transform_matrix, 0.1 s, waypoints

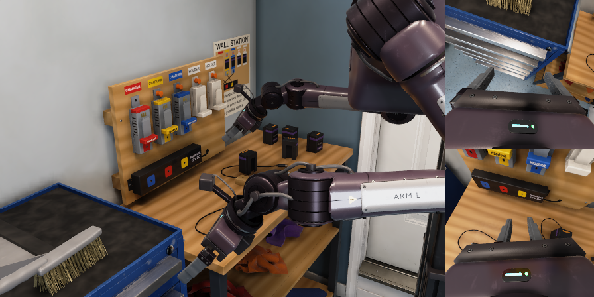R 532 -340 216, 71 -6 -70, 4 -99 13, 32. L 364 303 218, 65 -1 -76, 0 -100 1, 110. Base. Camera 68 941 719, 33 -87 -37, -94 -34 -3
right matrix: 0.703 0.040 0.710 0.532 0.118 -0.991 -0.061 -0.340 0.702 0.127 -0.701 0.216; gripper: 0.032
left matrix: 0.763 0.000 0.647 0.364 0.008 -1.000 -0.009 0.303 0.647 0.012 -0.762 0.218; gripper: 0.110
base: 0.000 0.000 0.000

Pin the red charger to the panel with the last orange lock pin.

right matrix: 0.860 0.161 0.484 0.470 0.193 -0.981 -0.016 -0.359 0.473 0.107 -0.875 0.168
left matrix: 0.767 -0.001 0.642 0.364 0.009 -1.000 -0.011 0.304 0.642 0.014 -0.767 0.218
